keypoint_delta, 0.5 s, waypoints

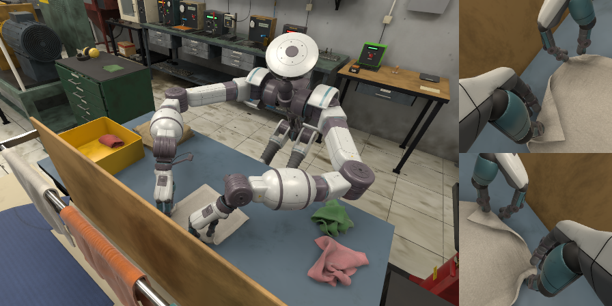R -205 779 623, 1 100 -1, -6 -1 -100, 20, tips 21 38 153, 30 78 154, 6 79 154. L -55 786 518, 1 100 0, 93 -1 36, 20, tips 21 -38 153, 30 -78 155, 6 -78 154. Base. Camera 825, 3 61 79, 100 -5 0

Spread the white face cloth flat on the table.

R490465505508500510492500490t500493500i500507500m500507500 L505465490506500510494500490t501506500i500495500m500495500 B500500500
